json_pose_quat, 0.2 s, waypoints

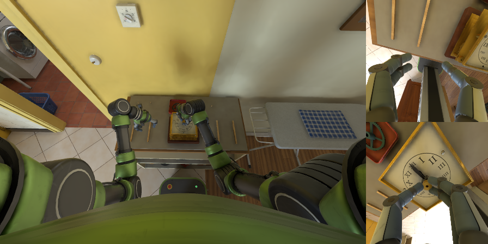R 504 -3 164, -2 -1 -100, -64 -77 2, 8, tips 0 -15 144, 12 10 146, -12 10 146. L 440 210 214, 0 0 -100, 18 -98 0, 60, tips 0 39 146, 12 -38 147, -12 -38 146. Base. Head 0 63. Camera 97 2 953, 45 0 -89, 0 -100 0
{"right": {"position": [0.504, -0.003, 0.164], "rotation": [0.006, 0.940, -0.340, -0.007], "gripper": 0.008, "thumb": [0.000, -0.015, 0.144], "index": [0.012, 0.010, 0.146], "middle": [-0.012, 0.010, 0.146]}, "left": {"position": [0.440, 0.210, 0.214], "rotation": [0.000, -0.996, -0.088, -0.001], "gripper": 0.060, "thumb": [0.000, 0.039, 0.146], "index": [0.012, -0.038, 0.147], "middle": [-0.012, -0.038, 0.146]}, "base": [0.000, 0.000, 0.000], "head": [0.001, 1.099]}

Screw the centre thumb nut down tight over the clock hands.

{"right": {"position": [0.506, -0.003, 0.166], "rotation": [0.000, 0.899, -0.437, -0.001], "gripper": 0.000, "thumb": [0.000, -0.002, 0.139], "index": [0.012, 0.001, 0.142], "middle": [-0.012, 0.002, 0.143]}}
